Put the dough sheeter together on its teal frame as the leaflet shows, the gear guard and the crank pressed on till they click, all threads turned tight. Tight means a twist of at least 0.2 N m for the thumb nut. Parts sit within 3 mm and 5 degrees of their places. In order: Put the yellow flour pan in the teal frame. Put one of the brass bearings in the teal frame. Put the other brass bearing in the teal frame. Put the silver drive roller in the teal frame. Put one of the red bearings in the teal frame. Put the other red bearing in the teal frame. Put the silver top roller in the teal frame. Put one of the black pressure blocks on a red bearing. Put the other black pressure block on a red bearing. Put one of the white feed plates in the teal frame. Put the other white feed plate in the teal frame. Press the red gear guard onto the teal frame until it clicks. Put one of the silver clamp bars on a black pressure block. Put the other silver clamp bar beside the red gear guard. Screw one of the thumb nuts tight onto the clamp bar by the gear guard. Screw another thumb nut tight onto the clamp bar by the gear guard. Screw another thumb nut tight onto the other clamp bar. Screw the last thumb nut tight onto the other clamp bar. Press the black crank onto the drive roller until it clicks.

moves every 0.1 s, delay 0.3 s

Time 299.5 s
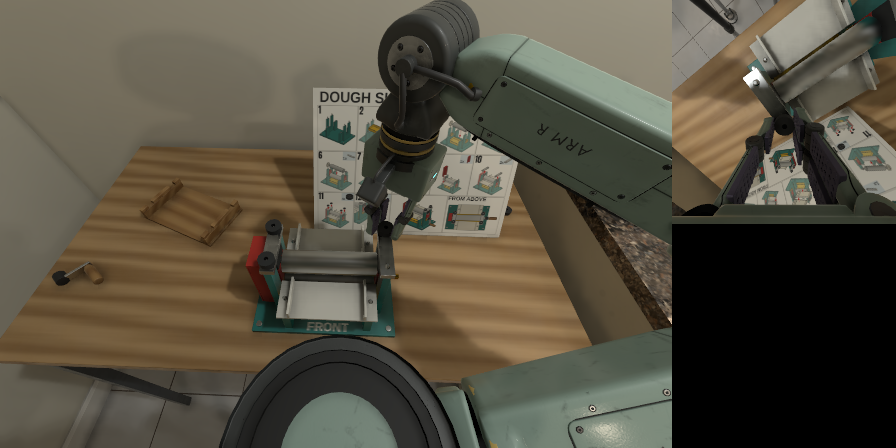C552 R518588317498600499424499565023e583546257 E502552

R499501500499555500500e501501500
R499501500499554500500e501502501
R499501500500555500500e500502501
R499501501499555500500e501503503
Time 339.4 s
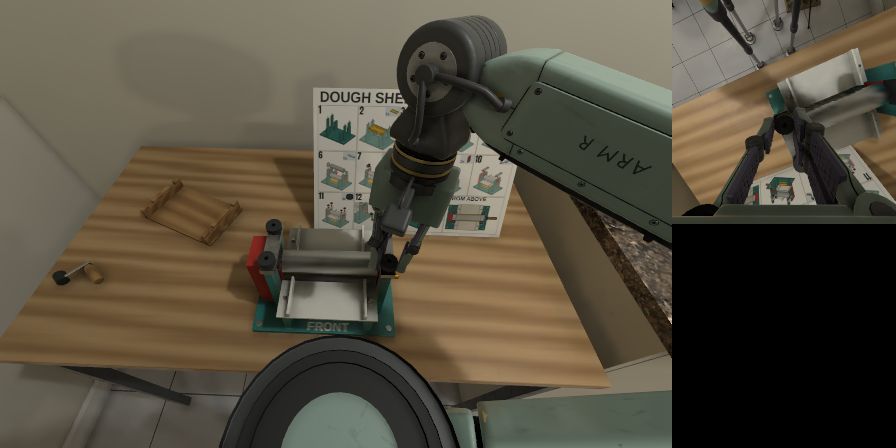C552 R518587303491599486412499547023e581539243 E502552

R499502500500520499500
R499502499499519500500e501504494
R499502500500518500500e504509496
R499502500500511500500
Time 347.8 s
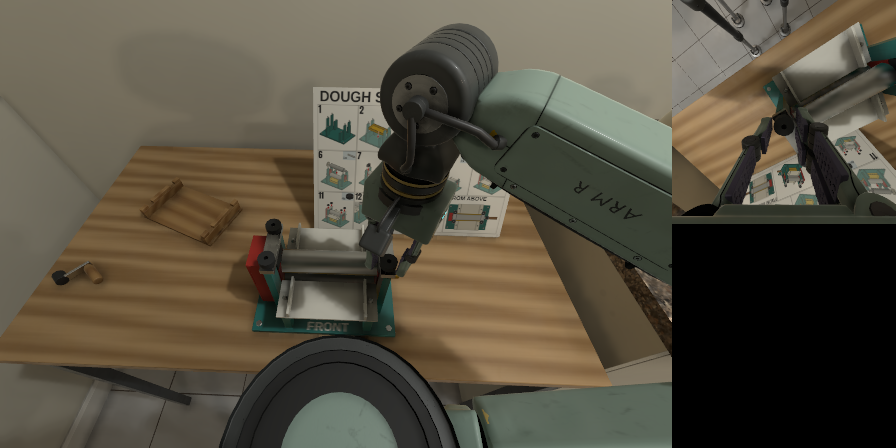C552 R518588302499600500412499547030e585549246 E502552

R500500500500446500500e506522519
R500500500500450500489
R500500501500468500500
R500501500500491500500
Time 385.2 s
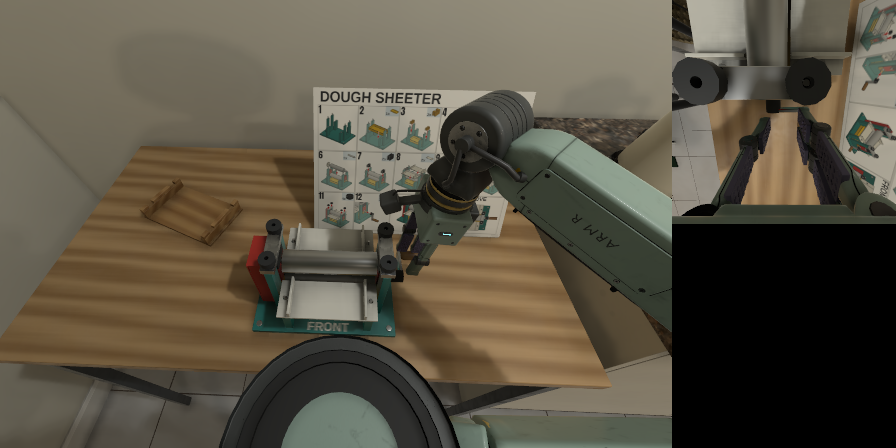C552 R532605315486599501504500600034e588562240 E502552

R505502505501500503500
R503500503
hold
R500500500500500500500
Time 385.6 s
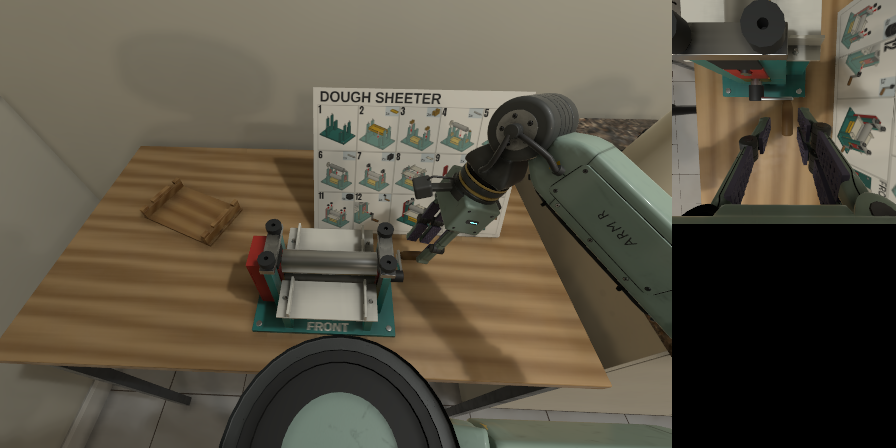C552 R538606320472596501504500600034e589571239 E502552

hold
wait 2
R500510500
R500520500
R500523500
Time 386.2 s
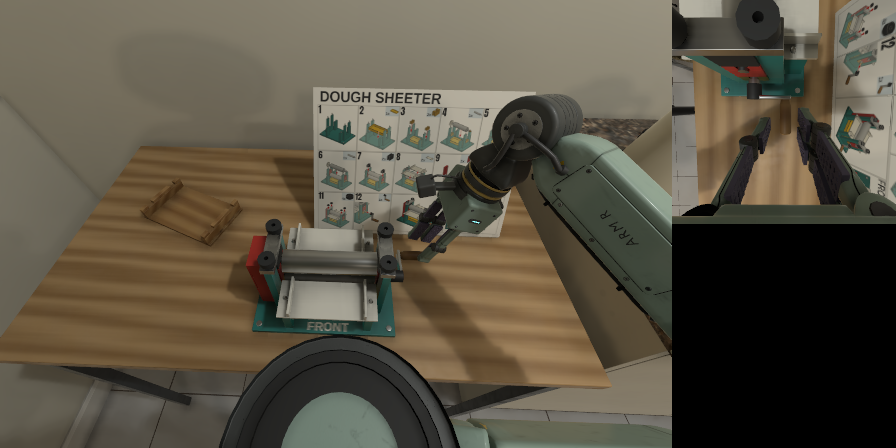C552 R538606320472596501504500600034e589572239 E502552

R500519500
R500511500
hold
hold
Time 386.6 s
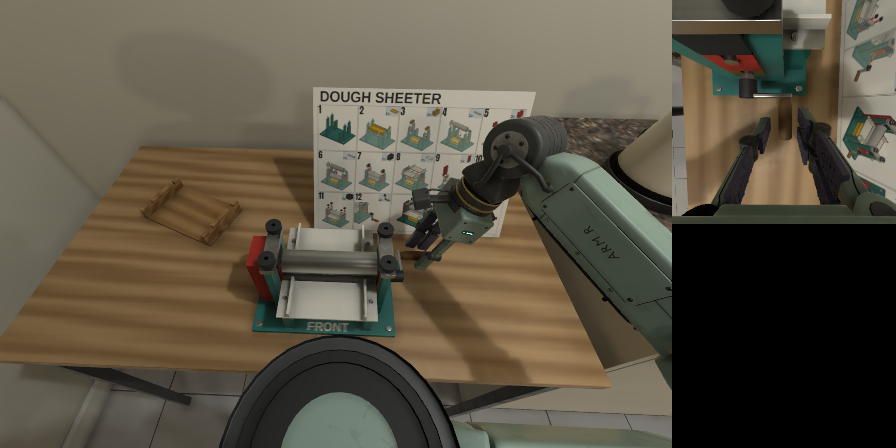C552 R538614320472596501504501600034e589575239 E502552

R500500500500500500481
hold
hold
hold
hold
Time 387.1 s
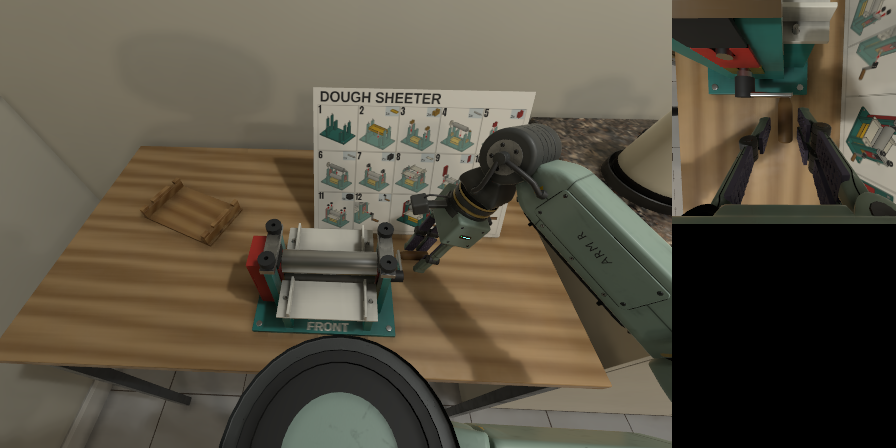C552 R538616320472596501504500600033e589577238 E502552

hold
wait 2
R499502500
R499505499
R500509497
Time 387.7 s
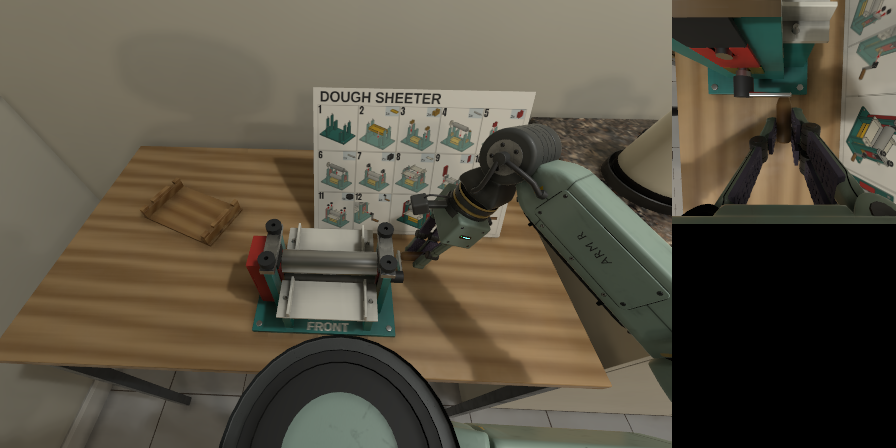C552 R538616320472596501504500600017e589577238 E502552

R500512495
R499513491
R499514488
R499512484
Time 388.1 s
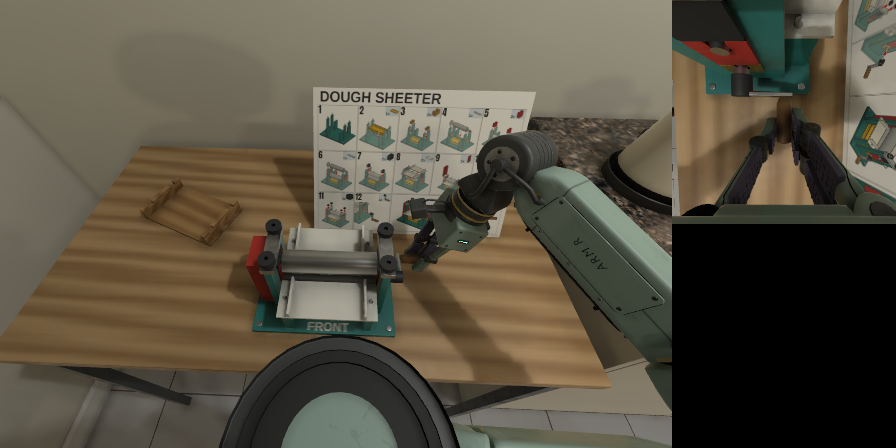C552 R538619320472596501504500600017e589578237 E502552

R499509481
R500505483
R500502485
R500501489
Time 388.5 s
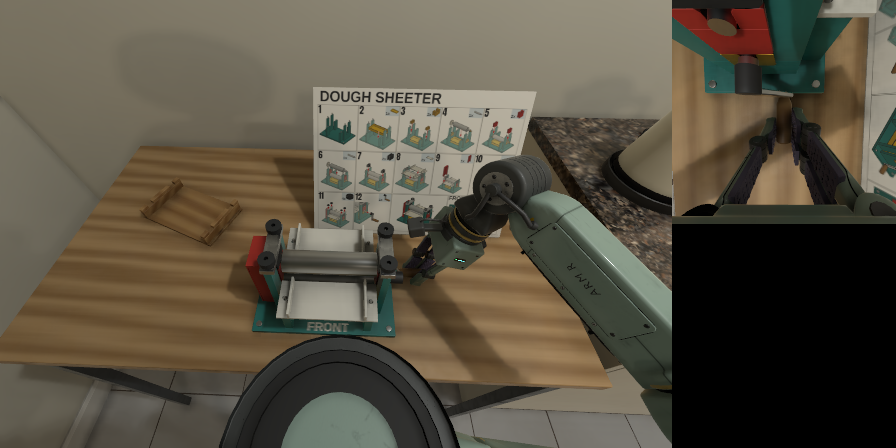C552 R538625315472596501505500600017e588582232 E502552

R500500493
hold
hold
R500500499
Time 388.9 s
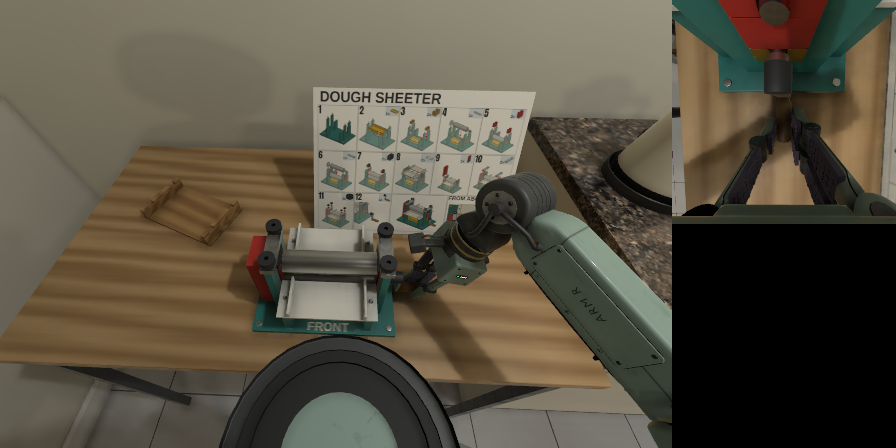C552 R538626309472596501505500600017e586583226 E502552

hold
R500499499500500500515
hold
R500500500
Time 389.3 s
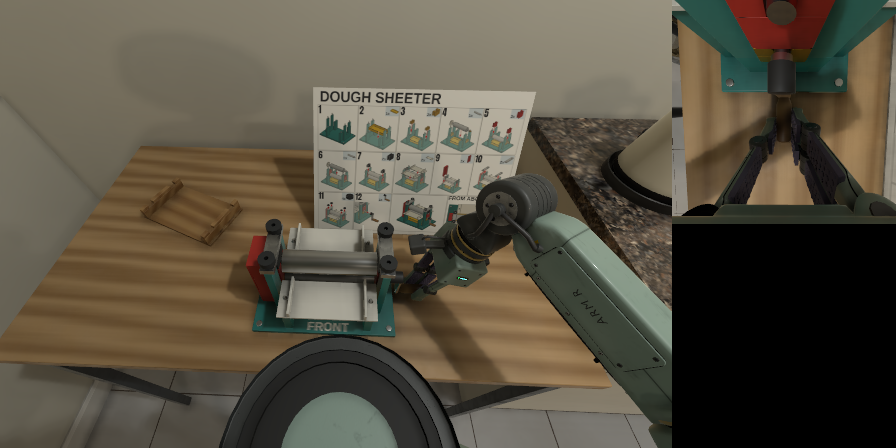C552 R538626309472596501505500600017e586583225 E502552

hold
R500499501
R500490500
R502481500
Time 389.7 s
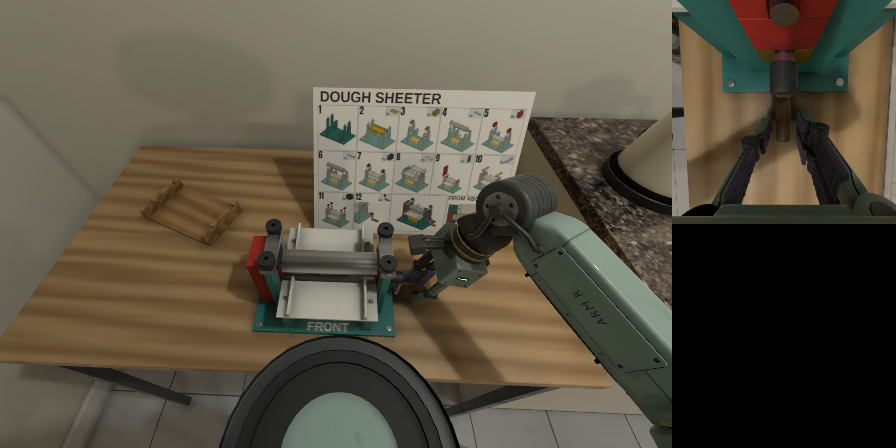C552 R538626309472596501505500600032e586583225 E502552

R508469499
R514462498500500500540
R520459496500500500540
R526460495500500501540e496471490
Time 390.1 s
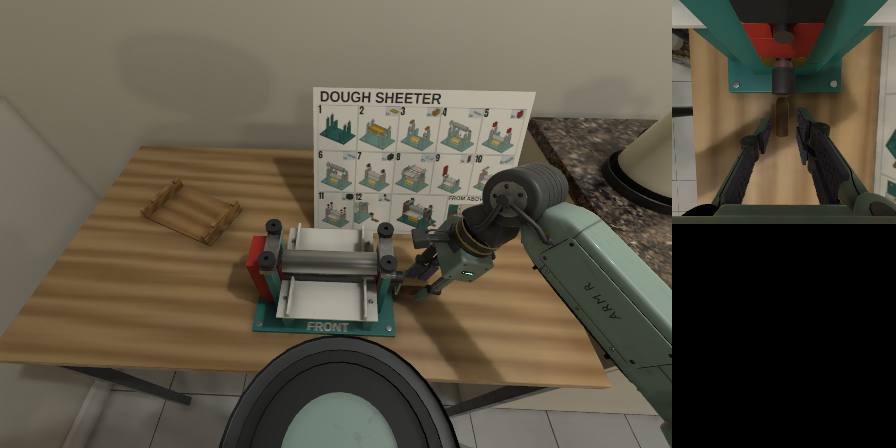C552 R538620309472596501505500600032e586581225 E502552

R529462493500499501540e492459484
R529464492500499500540e489455482
R525470493500500500537e490466486
R519478494e492477490
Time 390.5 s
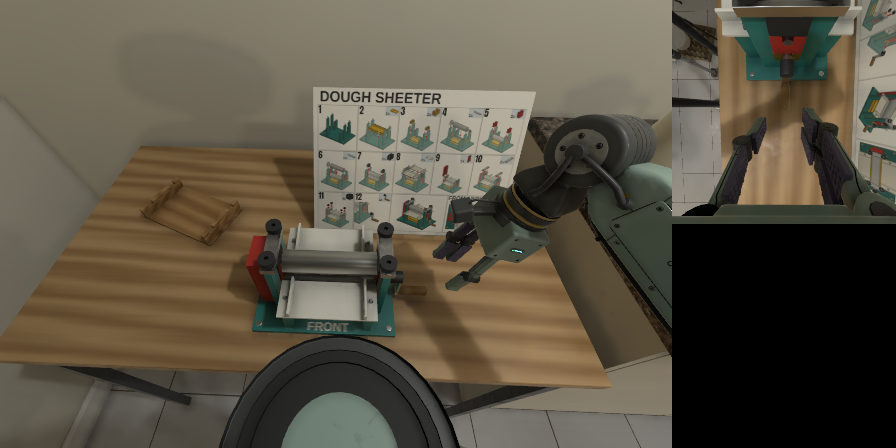C552 R548602307472596501505500600049e586571222 E502552

R512487495e493482493
R508491497e494484495
R504495499
R502498499
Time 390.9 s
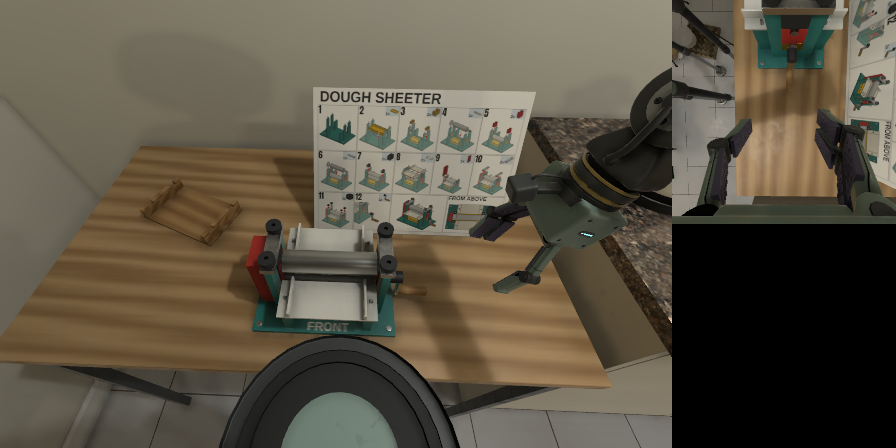C552 R558590304471596502504500600084e581556216 E502552

hold
R501500500
hold
hold
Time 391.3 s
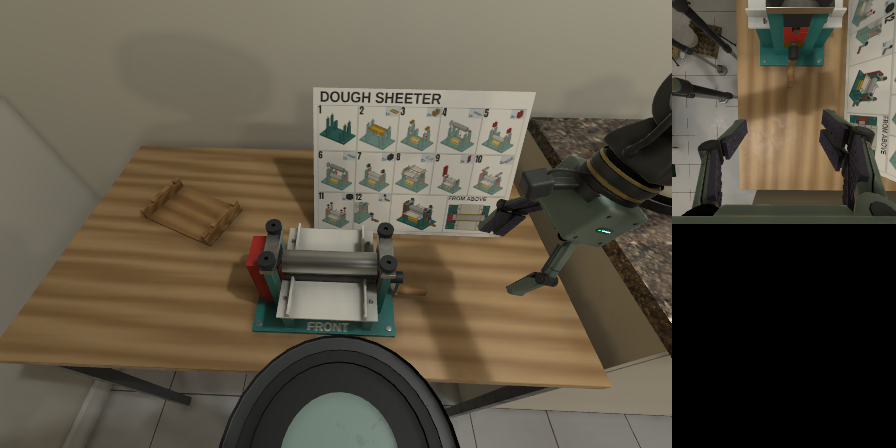C552 R560588303472596501504500600090e580552215 E502552

hold
hold
hold
hold
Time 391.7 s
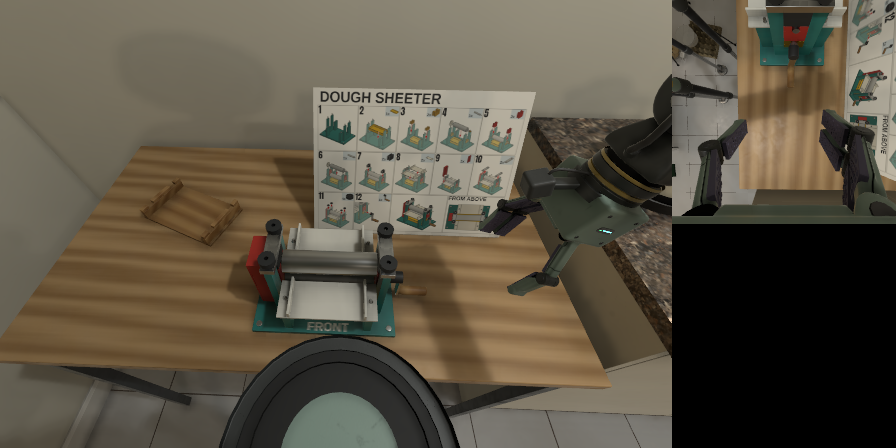C552 R560588303472596501504500600090e580552215 E502552

hold
hold
hold
hold
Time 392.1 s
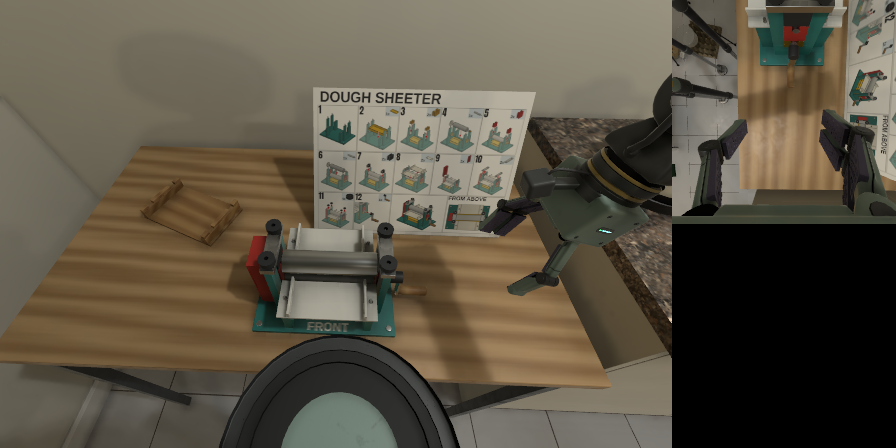C552 R560588303472596501504500600090e580552215 E502552

hold
hold
hold
hold
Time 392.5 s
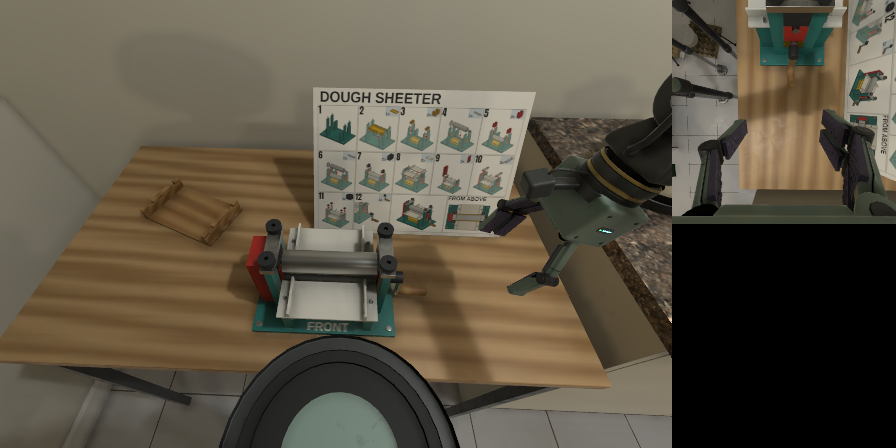C552 R560588303472596501504500600090e580552215 E502552

done
